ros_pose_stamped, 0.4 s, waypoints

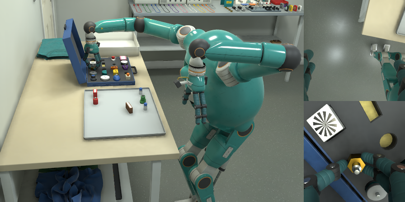R 554 -485 41, -2 0 -100, -78 63 2, 22, tips 0 -20 145, 12 19 147, -12 20 146. L 325 425 211, 1 0 -100, 0 -100 0, 126, tips 0 75 145, 12 -74 147, -12 -74 147. Base. Camera 825 1433 827, -28 -84 -46, -95 30 4
right_pose: {position: {x: 0.5538, y: -0.4847, z: 0.0409}, orientation: {x: 0.432, y: -0.902, z: -0.007, w: 0.009}}
right_gripper: {position: 0.0220}
right_thumb: {thumb_x: 0.0000, thumb_y: -0.0197, thumb_z: 0.1452}
right_index: {index_x: 0.0115, index_y: 0.0189, index_z: 0.1468}
right_middle: {middle_x: -0.0115, middle_y: 0.0199, middle_z: 0.1465}
left_pose: {position: {x: 0.3251, y: 0.4250, z: 0.2114}, orientation: {x: -1.000, y: -0.001, z: -0.004, w: 0.000}}
left_gripper: {position: 0.1261}
left_thumb: {thumb_x: 0.0000, thumb_y: 0.0751, thumb_z: 0.1454}
left_index: {index_x: 0.0115, index_y: -0.0741, index_z: 0.1465}
left_middle: {middle_x: -0.0115, middle_y: -0.0741, middle_z: 0.1465}
base: {forward: 0.0000, left: 0.0000, turn_left: 0.000}

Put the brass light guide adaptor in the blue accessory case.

right_pose: {position: {x: 0.5540, y: -0.4849, z: 0.0409}, orientation: {x: 0.432, y: -0.902, z: -0.007, w: 0.009}}
right_gripper: {position: 0.0312}
right_thumb: {thumb_x: 0.0000, thumb_y: -0.0243, thumb_z: 0.1452}
right_index: {index_x: 0.0115, index_y: 0.0224, index_z: 0.1468}
right_middle: {middle_x: -0.0115, middle_y: 0.0234, middle_z: 0.1465}
left_pose: {position: {x: 0.3254, y: 0.4250, z: 0.2114}, orientation: {x: -1.000, y: -0.001, z: -0.004, w: 0.000}}
